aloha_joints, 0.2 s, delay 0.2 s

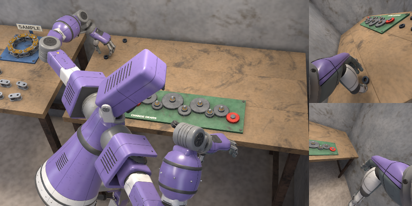R joints 83 103 9 118 111 -102 30, 320 -364 307, 0 0 -100, 100 0 0, 96, tips 15 -12 123, 21 106 124, 4 106 125, -13 107 122. L joints 94 109 -73 71 141 -75 -85, 305 616 39, 0 0 -100, -78 63 0, 42, tips 15 -18 124, 24 -75 125, 6 -76 125, -10 -40 66. Torso joints 297. Base. Camera -134 -956 1390, 27 61 -74, 88 -47 -6
[1.633, 1.911, -1.278, 1.239, 2.462, -1.317, -1.480, 0.44, 0.015, -0.018, 0.124, 0.024, -0.075, 0.125, 0.006, -0.076, 0.125, -0.010, -0.040, 0.066, 1.456, 1.792, 0.149, 2.064, 1.939, -1.773, 0.525, 1.00, 0.015, -0.012, 0.123, 0.021, 0.106, 0.124, 0.004, 0.106, 0.125, -0.013, 0.107, 0.122, 0.297, 0.000, 0.000, 0.000]

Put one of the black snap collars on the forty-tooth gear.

[1.644, 1.910, -1.355, 1.264, 2.489, -1.245, -1.514, 0.17, 0.015, -0.033, 0.124, 0.024, -0.061, 0.125, 0.006, -0.061, 0.125, -0.010, -0.040, 0.067, 1.457, 1.791, 0.148, 2.064, 1.938, -1.774, 0.524, 1.00, 0.015, -0.012, 0.123, 0.021, 0.106, 0.124, 0.004, 0.106, 0.125, -0.013, 0.107, 0.122, 0.297, 0.000, 0.000, 0.000]
